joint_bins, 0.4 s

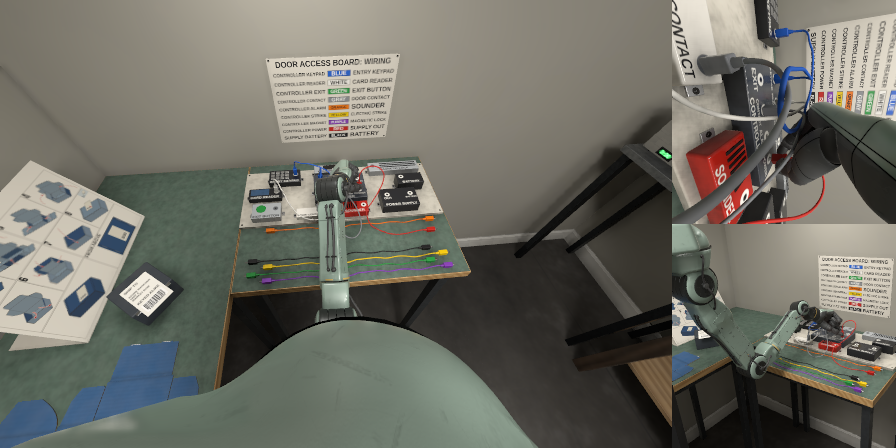R joints -16 22 99 -21 -64 -37, 759 99 925, 49 -56 -67, 79 61 6, 0, tips 16 46 147, 23 71 151, 8 54 76, -13 52 68. Torso joints 596. Base. Head 14 53. Camera 100 19 1568, 59 14 -80, 23 -97 0

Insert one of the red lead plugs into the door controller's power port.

129 127 126 128 130 128 0 128 128 128 128 128 128 128 128 128 128 128 128 128 128 128 128 128 128
